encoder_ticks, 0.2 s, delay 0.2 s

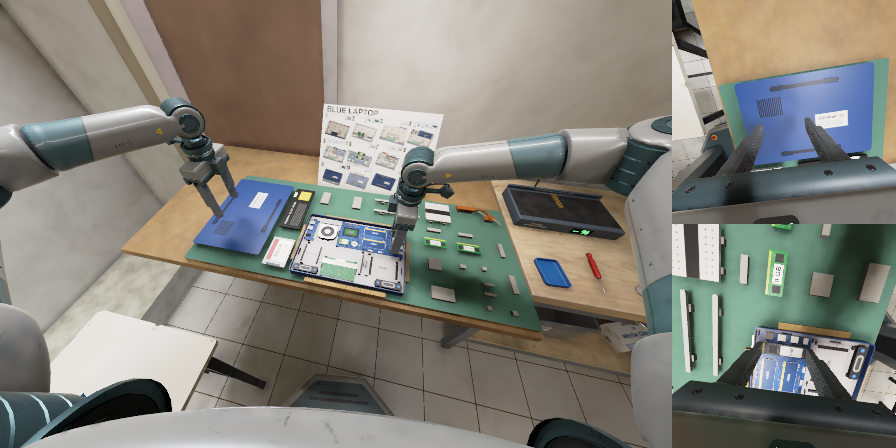R joints 95 33 -111 109 -92 71 -6, 562 -144 49, 0 0 -100, -99 15 0, 79. L joints 93 57 -96 99 -89 86 -56, 606 382 119, 0 0 -100, 99 -15 0, 76. Torso joints 729. Base. Camera 134 7 601, 65 5 -76, 8 -100 0
3134,2421,785,3287,1004,2860,1980,79,3102,2697,955,3175,1033,3027,1406,76,729,0,0,2048

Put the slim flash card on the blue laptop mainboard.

3125,2416,782,3284,996,2855,1983,76,3102,2697,955,3175,1033,3027,1406,76,729,0,0,2048
